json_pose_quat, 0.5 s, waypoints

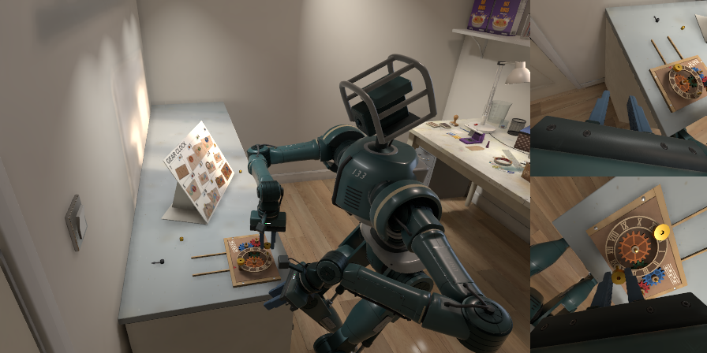R 382 15 77, 0 -2 -100, 97 -25 0, 22. L 428 270 115, 58 -34 -74, -51 -86 0, 32. Base. Camera 595 893 836, -19 -85 -49, -98 21 2
{"right": {"position": [0.382, 0.015, 0.077], "rotation": [0.008, 0.791, 0.612, -0.007], "gripper": 0.022}, "left": {"position": [0.428, 0.270, 0.115], "rotation": [0.095, 0.900, -0.245, 0.348], "gripper": 0.032}, "base": [0.000, 0.000, 0.000]}

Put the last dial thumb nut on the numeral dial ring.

{"right": {"position": [0.383, 0.015, 0.067], "rotation": [0.007, 0.790, 0.613, -0.003], "gripper": 0.000}}
